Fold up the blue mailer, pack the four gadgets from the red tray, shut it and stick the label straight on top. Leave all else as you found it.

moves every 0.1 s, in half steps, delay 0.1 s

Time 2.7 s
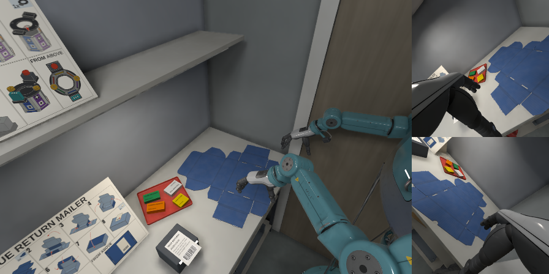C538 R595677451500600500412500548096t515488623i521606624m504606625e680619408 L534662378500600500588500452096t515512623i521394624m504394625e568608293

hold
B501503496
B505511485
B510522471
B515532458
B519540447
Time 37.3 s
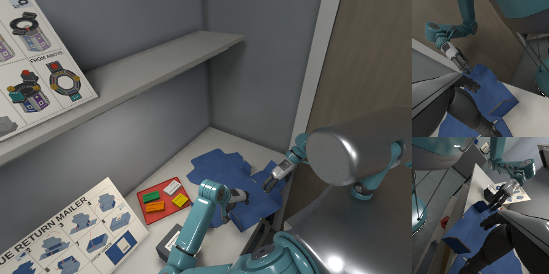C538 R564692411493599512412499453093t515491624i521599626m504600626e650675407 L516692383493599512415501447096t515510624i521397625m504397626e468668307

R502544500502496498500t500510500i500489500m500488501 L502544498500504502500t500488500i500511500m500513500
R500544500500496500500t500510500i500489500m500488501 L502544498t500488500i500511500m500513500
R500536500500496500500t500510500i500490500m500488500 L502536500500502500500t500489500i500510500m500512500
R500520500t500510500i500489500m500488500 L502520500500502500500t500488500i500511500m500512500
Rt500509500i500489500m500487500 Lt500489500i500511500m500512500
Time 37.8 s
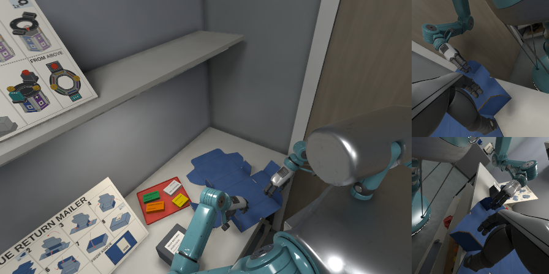C538 R565703411494599512414500450056t515510625i521581626m504581626e652677404 L517703383493599511414500450058t515490625i521417626m504417625e470672305

Rt500509500i500489500m500492500 L500500500t500490500i500512500m500512500
Rt500509499i500494499m500494499 Lt500491500i500506500m500505500
R500500500t500499499m500498499 Lt500497500i500506500m500505500
Rt500506499i500493499m500495499 Lt500497500
Rt500501500i500499500m500499500 Lt500500499m500501500
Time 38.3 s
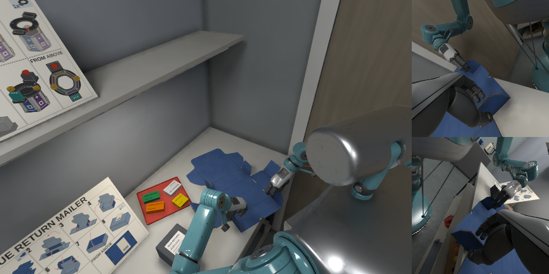C538 R565703411494599512414500450035t515519624i521569625m504570625e652677404 L517703383493599512413500450033t515478625i521430626m504430625e470672305

Rt500504500m500499500 Lt500493499i500505499m500502500
Rt500504500 Lt500499500i500501500m500501500
Rt500507499i500496499m500497499 Lt500496500i500503500m500504500
Rt500501500i500498500m500498500 Lt500497500i500504500m500505500
Rt500503500i500497500m500496500 Lt500496500i500506500
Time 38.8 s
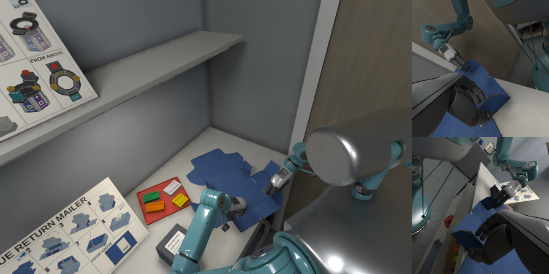C538 R565703411494599512414500450025t516526624i521566625m504567625e652677404 L517703383493599512413500450026t515474624i521434626m504433625e470672305

Rt500502501i500498501m500496501 Lt500496500i500506500m500505500
Ri500497501 Lt500497500i500505500m500505500
Rt500504500i500496500m500495500 Lt500496500i500506500m500505500
Rt499505500i500495500m500495500 Li500506500m500505500
Rt499505500i500494500m500495500 Lt499496500i500506500m500505500
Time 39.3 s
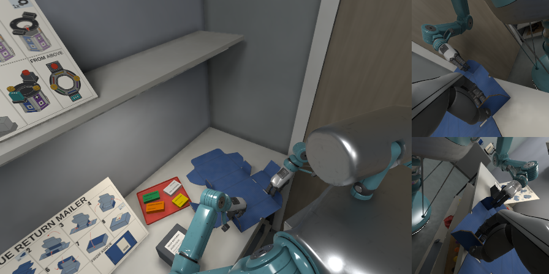C538 R565703411494599512414500450019t516528625i521563626m504562625e652677404 L517703383493599512413500450014t516469624i521442626m504440625e470672305

Rt500504500i500495500m500495500 Lt499496500i500506500m500505500
Rt500505500i500494500m500495500 Lt500496500m500505500
Rt500505500i500494500m500495500 Lt500496500m500505500
Rt500505500i500494500m500495500 Lt500495500i500502499
Rt500505500m500496500 Lt500494499i500507498m500501499
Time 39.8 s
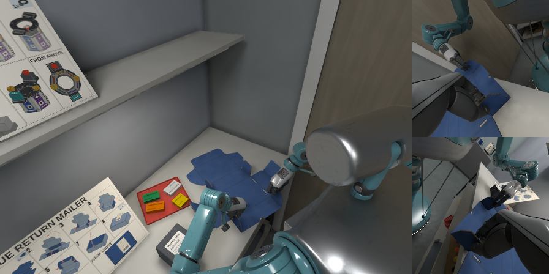C538 R565703411494599512414501450003t515536625i521554626m504554626e652677404 L517703383493599512413500450001t515464624i521448626m504448626e470672305

Rt500503499i500497499m500499499 Lt502485494i499513495m500504497
Rt501513495i499491496m500496497 Lt503476489i498519491m500507495
Rt503523490i499485493m500493496 Lt503475488i497520490
Rt503527487i498482491m501491495 Lt503474488i497520490m501508496
Rt503525489 Lt503474489
